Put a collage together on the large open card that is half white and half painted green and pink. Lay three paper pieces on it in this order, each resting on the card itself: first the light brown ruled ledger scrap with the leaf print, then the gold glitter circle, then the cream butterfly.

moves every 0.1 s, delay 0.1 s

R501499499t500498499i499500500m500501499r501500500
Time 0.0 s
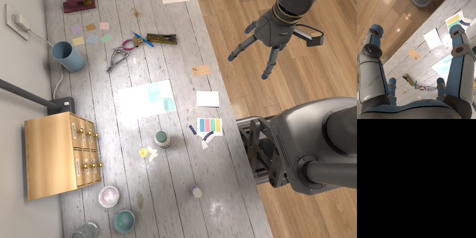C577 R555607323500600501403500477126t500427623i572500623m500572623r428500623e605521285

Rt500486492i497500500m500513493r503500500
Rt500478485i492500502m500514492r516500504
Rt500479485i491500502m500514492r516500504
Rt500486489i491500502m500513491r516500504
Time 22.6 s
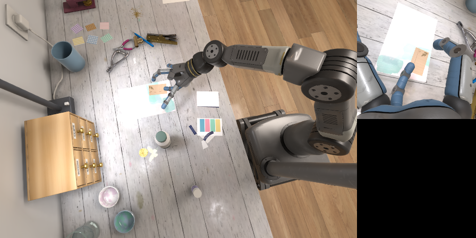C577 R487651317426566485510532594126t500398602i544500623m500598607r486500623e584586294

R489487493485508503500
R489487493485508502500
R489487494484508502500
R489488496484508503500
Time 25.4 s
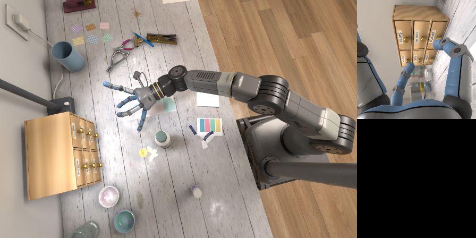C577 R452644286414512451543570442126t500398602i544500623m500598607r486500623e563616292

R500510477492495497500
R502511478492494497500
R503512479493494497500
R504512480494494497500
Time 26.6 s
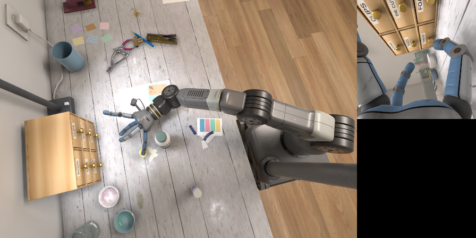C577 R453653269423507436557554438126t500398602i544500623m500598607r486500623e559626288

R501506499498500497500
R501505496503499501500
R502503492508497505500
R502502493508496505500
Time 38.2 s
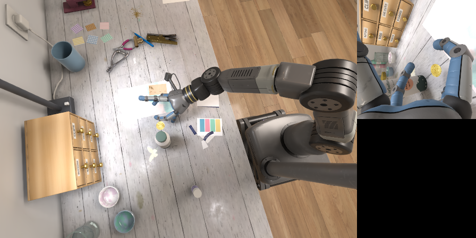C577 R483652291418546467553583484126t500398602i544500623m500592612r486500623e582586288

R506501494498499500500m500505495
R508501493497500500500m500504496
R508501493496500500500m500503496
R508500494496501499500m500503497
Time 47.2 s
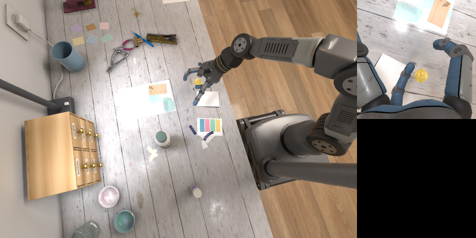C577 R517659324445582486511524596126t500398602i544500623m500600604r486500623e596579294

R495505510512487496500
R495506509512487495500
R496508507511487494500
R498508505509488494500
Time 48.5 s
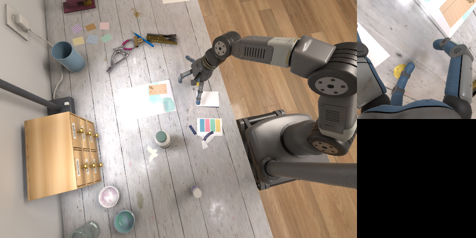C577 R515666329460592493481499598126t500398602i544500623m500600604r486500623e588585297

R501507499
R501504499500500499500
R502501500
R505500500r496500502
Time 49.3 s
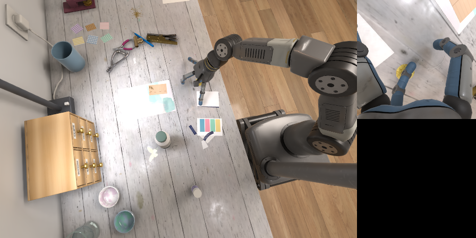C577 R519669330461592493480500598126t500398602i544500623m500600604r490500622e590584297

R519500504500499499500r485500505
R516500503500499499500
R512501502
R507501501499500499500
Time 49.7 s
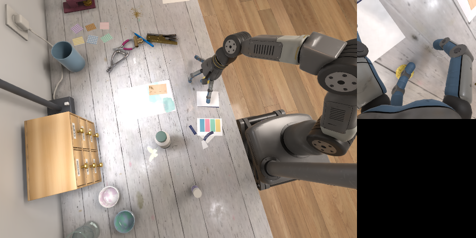C577 R526669332462592492479500598126t500398602i544500623m500600604r488500622e593582297

R503501500
hold
hold
R505501501
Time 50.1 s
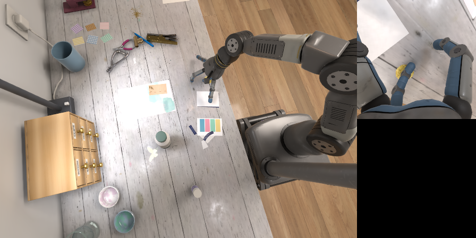C577 R527669332463593492479500598126t500398602i544500623m500600604r488500622e593582298

R509501502
R513501503500499499500
R516501503
R518501503500500499500
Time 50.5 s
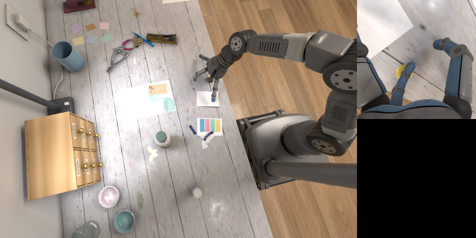C577 R531669333464593492479500598126t500398602i544500623m500600604r487500622e595581298

R518501504500500498500r488500504
R515502503
R511502502
R507501501r489500504
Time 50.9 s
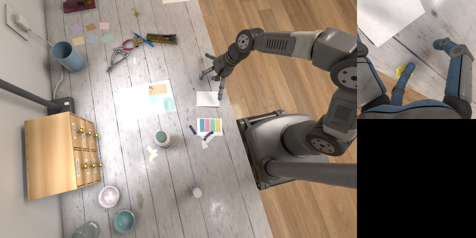C577 R537669335465593492479501598126t500398602i544500623m500600604r488500622e598580298

Rr490500504
hold
Rr491500504
hold
R503501500
R504500500r492500504
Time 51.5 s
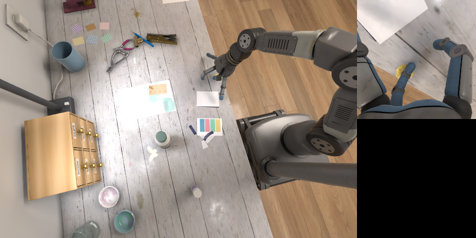C577 R538669335465593492479501598126t500398602i544500623m500600604r489500622e598579298

R506500500r491500504
R508500501r491500504
R507500501r490500504
R505500501r489500504
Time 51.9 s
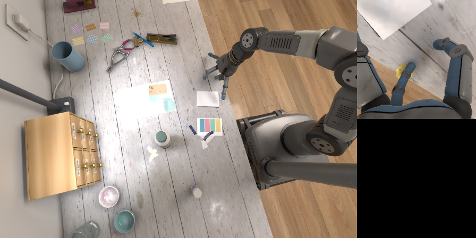C577 R541669336465593492479501598126t500398602i544500623m500600604r488500622e600579298

hold
Rr488500504
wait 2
Rr489500504
Rr490500504
R500501499r491500504
R497501498
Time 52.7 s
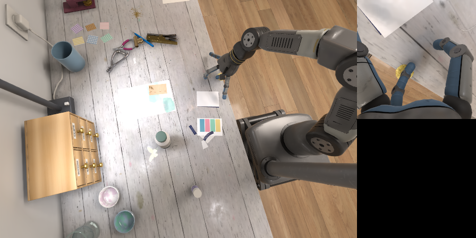C577 R541669336465593492479501598126t500398602i544500623m500600604r487500622e600579298

R495498498r492500504
R495493498r494500503
R499491499500499502500r496500503
R503491501499498504500r501500500
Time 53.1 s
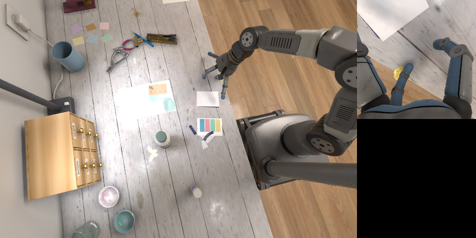C577 R539667335465593492478501598126t500398602i544500623m500600604r482500625e599579297

R508492502497498507500r504500498
R513493503496499509500r505500498
R517494504496499511500r504500498
R519494504496500512500
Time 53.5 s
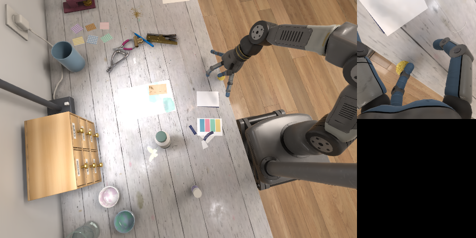C577 R544664337453587486475503597126t500398602i544500623m500600604r485500624e605577298

R520495504497501511500
R520497504498501511500
R517501504499501511500
R514505503500501511500
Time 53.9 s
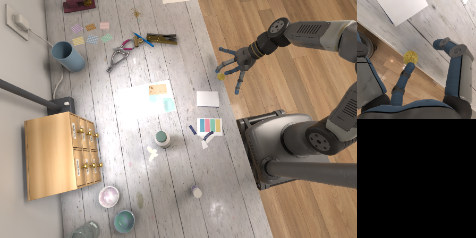C577 R551663339439577483476502597126t500398602i544500623m500600604r486500623e610576300

R511508501500501510500
R507508500500501507500
R504505500500500504500
hold
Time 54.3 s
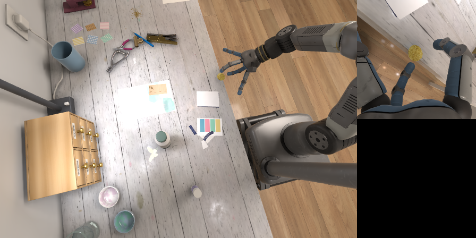C577 R554666339430570484477500597126t500398602i544500623m500600604r486500623e612578303

hold
hold
R501502499
R500506499
R500509499
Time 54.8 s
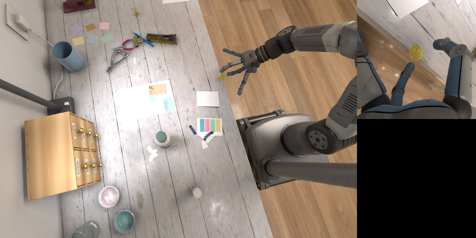C577 R554667339430570484477500597126t500398602i544500623m500600604r486500623e612578304

R500511499
R497510498
R494506498
R492501497
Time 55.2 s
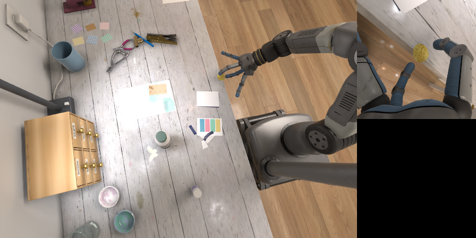C577 R553672339430570484477500597126t500398602i544500623m500600604r486500623e610580307

R492497497
R494494498
R496491499
R498491499
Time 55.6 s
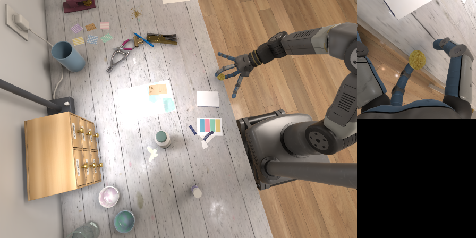C577 R550671338430570484477500597126t500398602i544500623m500600604r486500623e609580305

R499493499
Rr503500499
Rr506500498
Rr509500496
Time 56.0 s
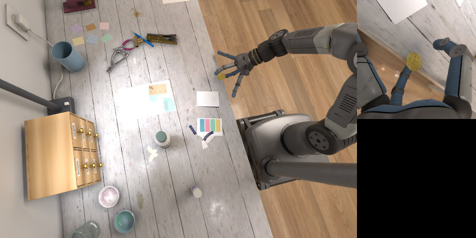C577 R549669338430570484477500597126t500398602i544500623m500600604r484500624e609579304

Rr512500495
R500498499r513500494
R500498499r513500493
Rr513500493
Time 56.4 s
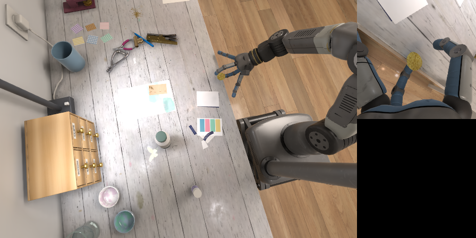C577 R549669338430570484477500597126t500398602i544500623m500600604r486500624e609579304

hold
Rr511500495
Rr510500496
Ri490500501r508500496
Ri494500503r505500496
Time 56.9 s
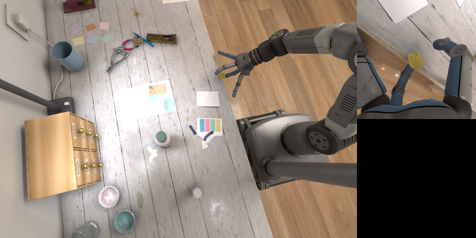C577 R550669338430570484477500597126t500398602i544500623m500600604r488500622e609579304

Ri491500501r502500497
Ri490500500r500500498
Ri488500499
Ri489500499r500500499
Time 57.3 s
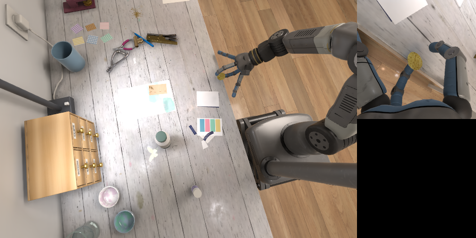C577 R549669338430570484477500597126t500398602i533500625m500600604r486500621e609579304

Ri490500499r501500501
Ri490500498
Ri490500498r503500501
Ri490500498r503500501
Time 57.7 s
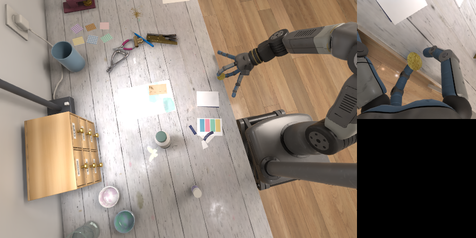C577 R549669338430570484477500597126t500398602i521500623m500600604r486500622e609579304

Ri490500498r503500501
Ri490500497
Ri490500496r502500500
Ri490500496r501500499
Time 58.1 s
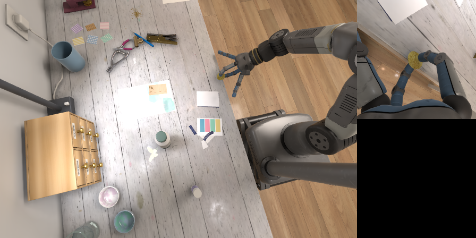C577 R549668338430570484477500597126t500398602i510500621m500600604r487500623e609579304

Ri490500496r500500498
Ri491500496r498500499
Rr497500499
Rr498500499
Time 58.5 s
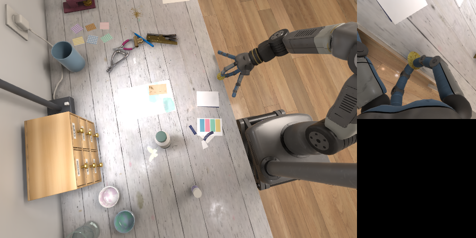C577 R549669338430570484477500597126t500398602i499500616m500600604r486500622e609579304

hold
R501496500r501500500
R500492500r502500501
R497488499
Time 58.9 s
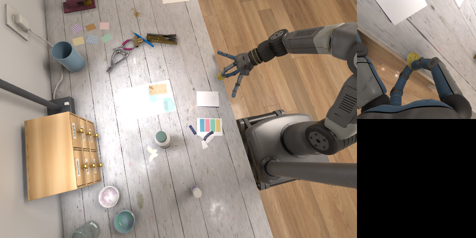C577 R549668338430570484477500597126t500398602i497500615m500600604r484500621e609579304

R494483497r502500502
R492481497r501500501
R493482497
R495486498
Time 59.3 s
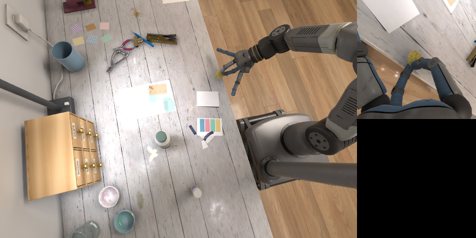C577 R546661337430570484477500597126t500398602i497500615m500600604r486500623e610576300

R498493499
hold
hold
hold
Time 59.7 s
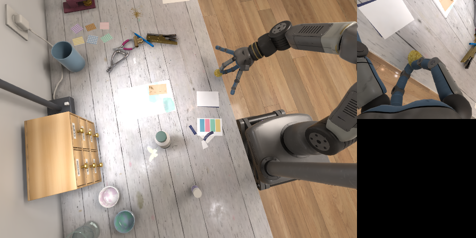C577 R545659337430570484477500597126t500398602i497500615m500600604r486500623e610576299

hold
hold
R498497498499499504500
R495495497498497508500
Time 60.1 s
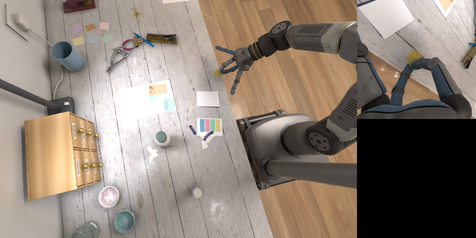C577 R544659337430569484477500597126t500398602i497500615m500600604r486500623e610576299

R492493496497495512500
R490491495496495515500
R487490494495496517500
R484490492495496517500
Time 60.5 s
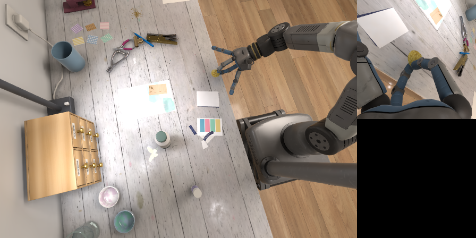C577 R540655335419553475470500596126t500398602i497500615m500600604r486500623e608579304

R475492487495495515500
R466494483496495511500
R458495480498495506500
R455496479499495502500
